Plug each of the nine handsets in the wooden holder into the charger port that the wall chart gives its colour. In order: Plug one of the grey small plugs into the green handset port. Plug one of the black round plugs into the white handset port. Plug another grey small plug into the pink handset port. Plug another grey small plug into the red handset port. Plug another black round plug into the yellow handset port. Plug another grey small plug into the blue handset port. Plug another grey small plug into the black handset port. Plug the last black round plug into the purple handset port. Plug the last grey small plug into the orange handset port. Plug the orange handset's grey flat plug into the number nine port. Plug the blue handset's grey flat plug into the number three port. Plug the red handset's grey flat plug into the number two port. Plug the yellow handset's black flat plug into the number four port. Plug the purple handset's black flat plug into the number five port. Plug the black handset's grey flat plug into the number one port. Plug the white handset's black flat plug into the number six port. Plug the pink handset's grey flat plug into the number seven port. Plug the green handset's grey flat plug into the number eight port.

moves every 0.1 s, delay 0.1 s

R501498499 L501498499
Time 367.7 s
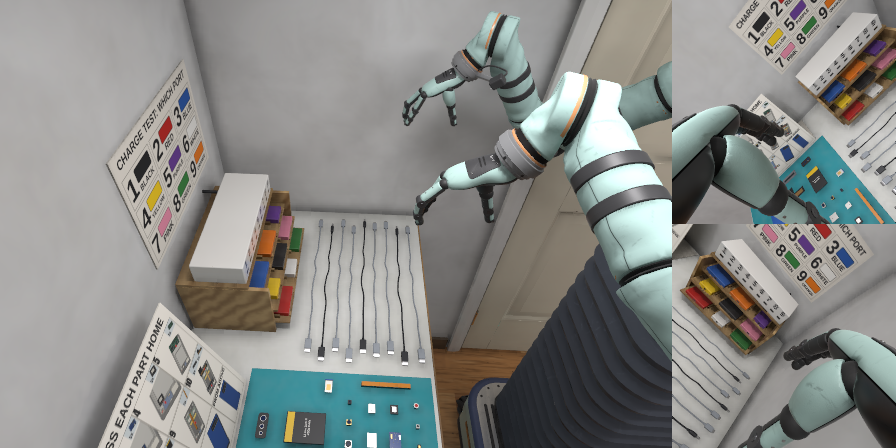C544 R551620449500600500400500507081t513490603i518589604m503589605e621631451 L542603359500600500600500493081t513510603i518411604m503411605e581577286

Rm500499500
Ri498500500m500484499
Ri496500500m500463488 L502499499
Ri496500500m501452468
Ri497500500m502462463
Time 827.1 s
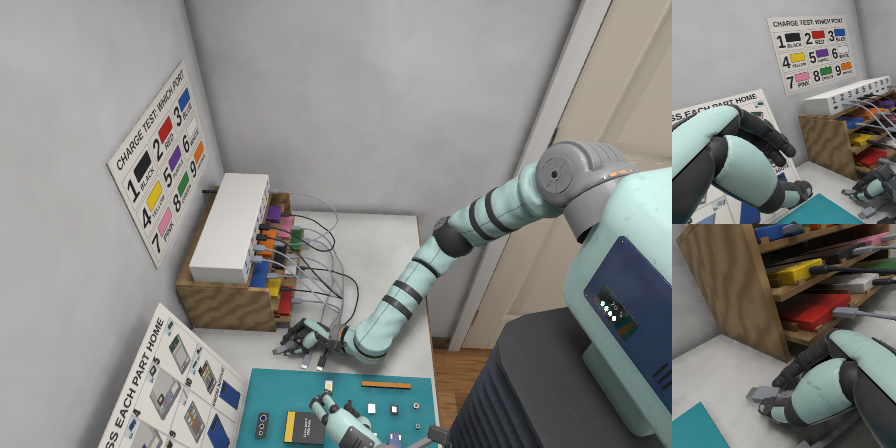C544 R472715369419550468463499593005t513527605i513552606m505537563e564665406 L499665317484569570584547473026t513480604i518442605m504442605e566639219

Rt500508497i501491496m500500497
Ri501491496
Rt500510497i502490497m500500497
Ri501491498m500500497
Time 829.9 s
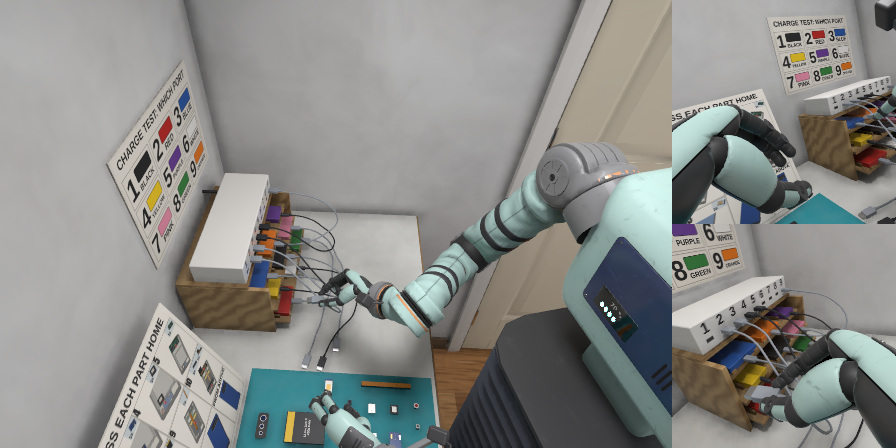C544 R492667371419559498498500600004t513528605i513550606m506537554e572670400 L499665317484569570584547473026t513480604i518442605m504442605e566639219

R475494523500505501500t500505498i501494498m500501500e479488512
R471495524500505501500i501495498m500500502e479487511
R470497521500504500500t501506498i501494498e479488508
R471498516500503500500t501507498i501493498m500499502e480488504
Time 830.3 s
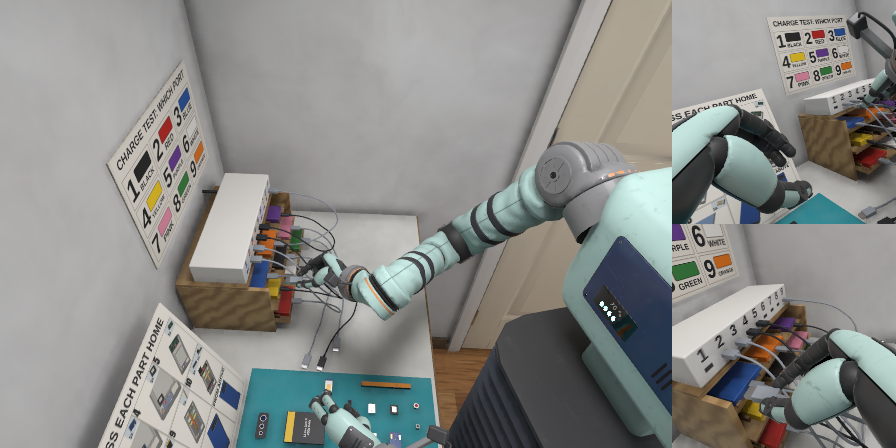C544 R479666381419559504505500600004t513527604i513551606m506538555e563665405 L499665317484569570584547473026t513480604i518442605m504442605e566639219

R474500512500502499500t501508498i501492498
R477502508i501491498m500500499
R480503506t501509498i502490497
R483503504500500500500m500500498
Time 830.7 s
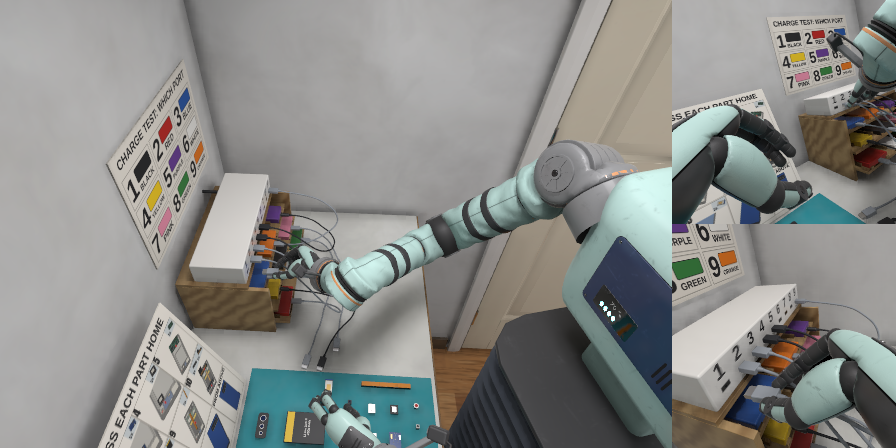C544 R468667386420560505507500600004t513527604i513550606m506537555e557662405 L499665317484569570584547473026t513480604i518442605m504442605e566639219

R488503502
R493502501i501491497m500500499
R497499500t501508498i501493498
Rt500506498i500495498
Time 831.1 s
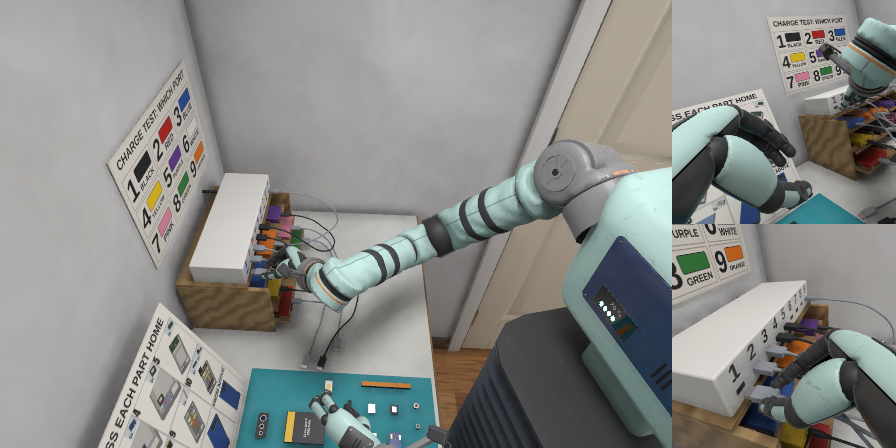C544 R464669387420560505507500600004t514527605i513550606m506537553e555661403 L499665317484569570584547473026t513480604i518442605m504442605e566639219

Rt500505499i500496499m500500502
Rt500506498
R501499500m500500503
hold
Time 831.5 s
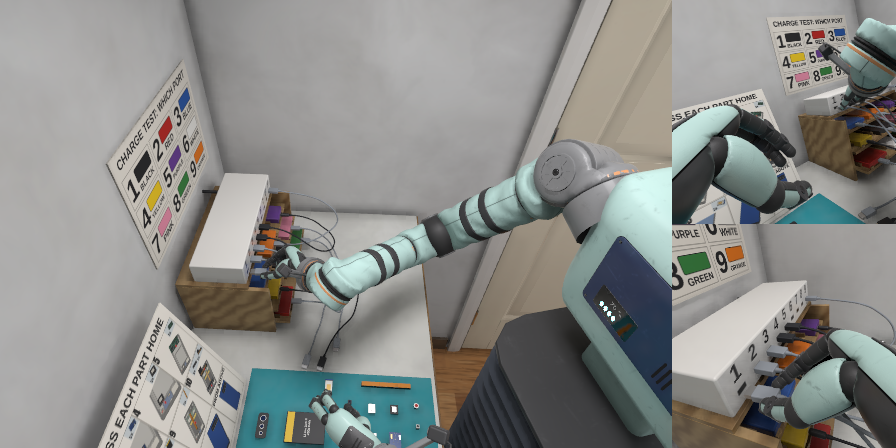C544 R464669387420560505507500600004t513528604i513551606m506537555e555661403 L499665317484569570584547473026t513480604i518442605m504442605e566639219

R500498499501501500500
R500498499501502500500
R500499500501502500500
R499499500502502500500t500504499i501493498
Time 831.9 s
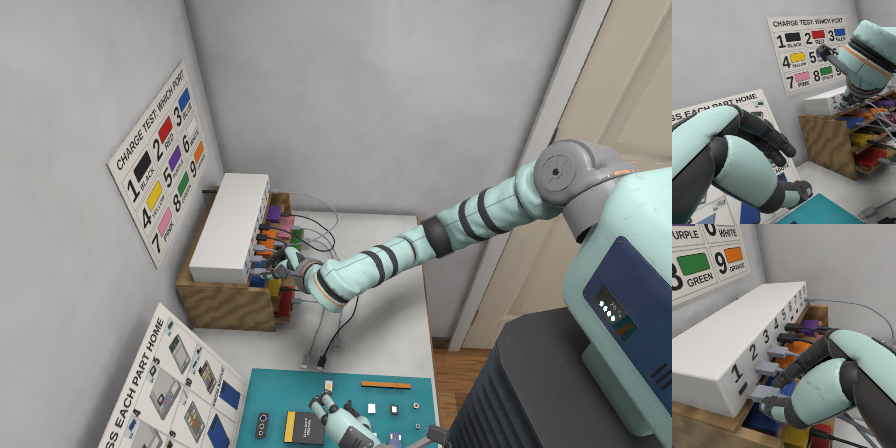C544 R463669387420560508509499600004t513528604i513551606m506537557e554660402 L499665317484569570584547473026t513480604i518442605m504442605e566639219

R499498500502502501500
R500498500501502501500
hold
R501498500
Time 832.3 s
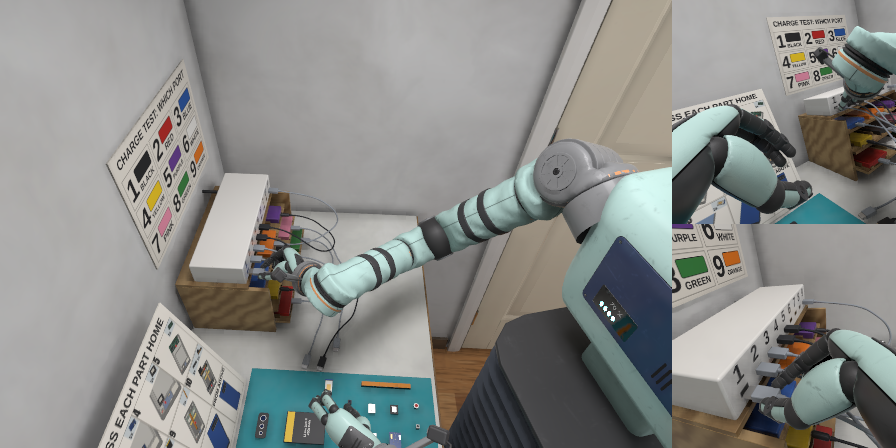C544 R463669387420559511511497599004t513527604i513551606m506537557e553660401 L499665317484569570584547473026t513480604i518442605m504442605e566639219

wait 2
Rt501506499
R501497500501502499500
R500497500
R499498500501501500500
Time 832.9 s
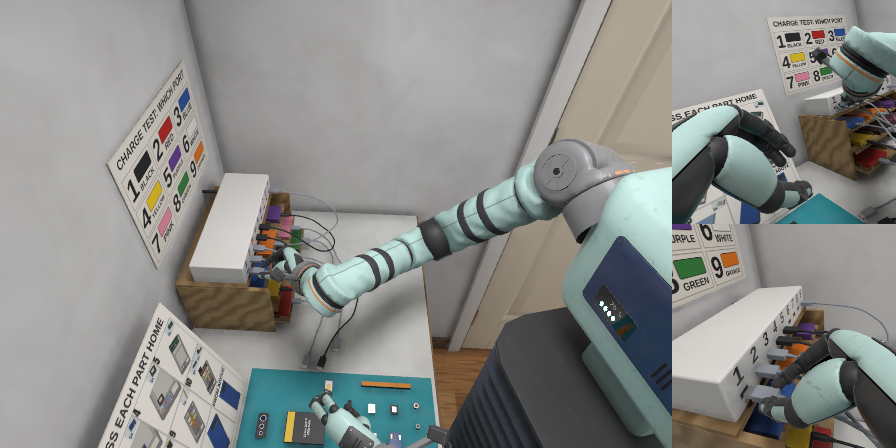C544 R462669387421560513513496599004t514527605i513551606m506537557e552660400 L499665317484569570584547473026t513480604i518442605m504442605e566639219

hold
R500498500
R499498500
R498498500
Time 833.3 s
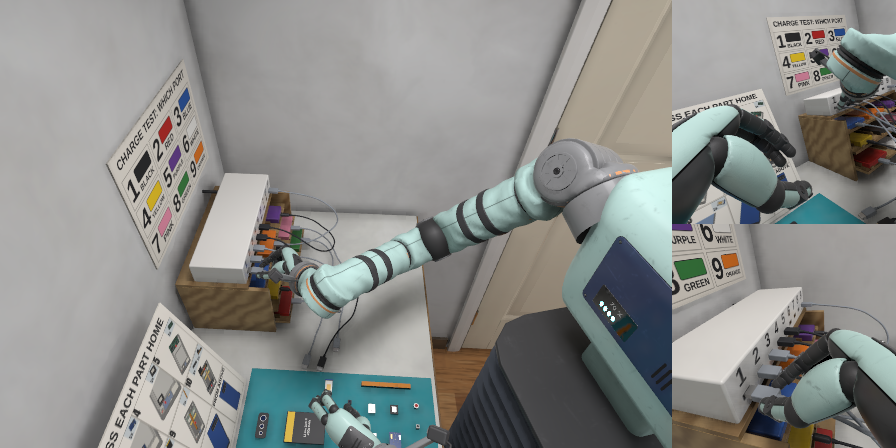C544 R462669387421560514514496599004t514527605i513551606m506537557e552660400 L499665317484569570584547473026t513480604i518442605m504442605e566639219

R498499500t500507498i501493498
R498499500t500508498i501492498m500500499
R501499500t501509497i501491497m500500498
hold
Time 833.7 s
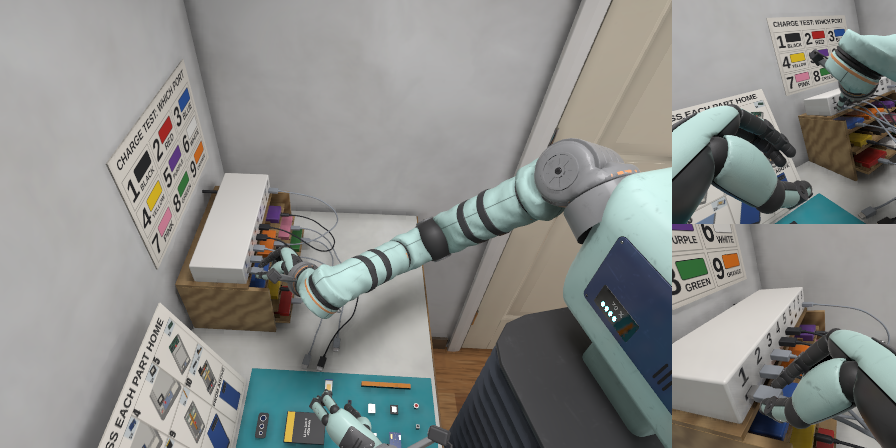C544 R462669387421560514514496599004t512527605i513551606m506537556e551660400 L499665317484569570584547473026t513480604i518442605m504442605e566639219

Rm500500498
hold
hold
hold
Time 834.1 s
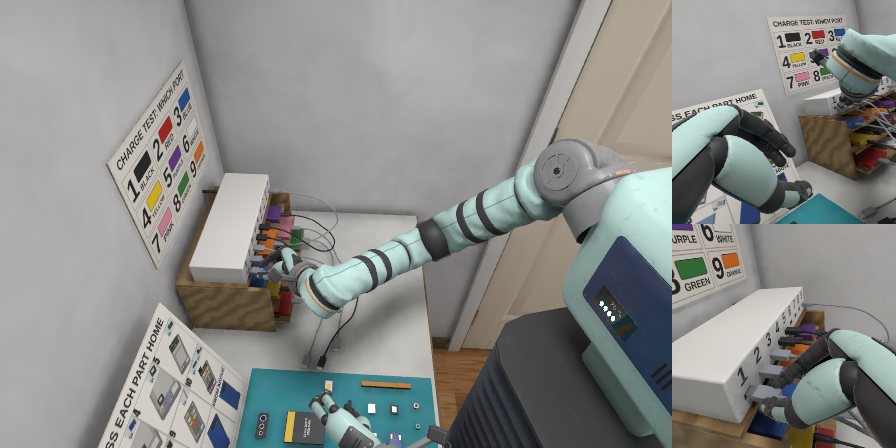C544 R462669387421560513514496599004t513527604i513550606m506537554e552660400 L499665317484569570584547473026t513480604i518442605m504442605e566639219

R500498500500500499500t502507498i501494498
R501498501499499499500m500500501
R501498501499498499500i501493498
R500498501499497499500
